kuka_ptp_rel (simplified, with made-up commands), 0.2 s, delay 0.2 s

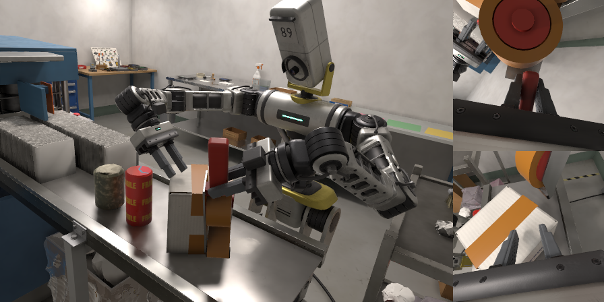R joints 90 30 -77 62 -53 82 -67, 545 -69 206, -13 72 -68, 99 17 0, 36. L joints 74 31 -40 68 96 -75 -12, 622 127 266, 35 -78 -51, 72 58 -38, 22. Torso joints 471. Base. Camera 1035 467 541, -74 -58 -36, -64 76 10

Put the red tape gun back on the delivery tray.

R: PTP_REL {A1 0.16, A2 4.80, A3 0.43, A4 0.76, A5 -0.52, A6 1.42, A7 0.22}
R: GRIP(71.9)
L: PTP_REL {A1 -0.07, A2 1.80, A3 -1.62, A4 4.05, A5 -2.69, A6 -1.78, A7 -6.78}
L: GRIP(0.1)
